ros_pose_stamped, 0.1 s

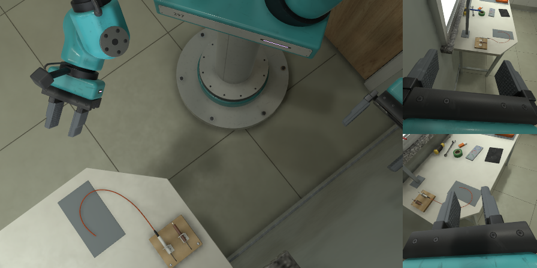R 581 -229 272, 92 -5 -38, -3 -100 6, 36. L 454 310 351, 83 -47 -31, -52 -85 -10, 94. Camera 647 80 985, -18 -7 -98, -31 95 -1
right_pose: {position: {x: 0.5809, y: -0.2290, z: 0.2724}, orientation: {x: 0.832, y: 0.003, z: 0.554, w: 0.035}}
right_gripper: {position: 0.0365}
left_pose: {position: {x: 0.4538, y: 0.3100, z: 0.3512}, orientation: {x: 0.771, y: -0.249, z: 0.574, w: 0.119}}
left_gripper: {position: 0.0940}

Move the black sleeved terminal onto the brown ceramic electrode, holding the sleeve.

right_pose: {position: {x: 0.6037, y: -0.1820, z: 0.2443}, orientation: {x: 0.849, y: 0.094, z: 0.514, w: 0.075}}
right_gripper: {position: 0.0265}
left_pose: {position: {x: 0.4538, y: 0.3102, z: 0.3512}, orientation: {x: 0.771, y: -0.249, z: 0.574, w: 0.119}}
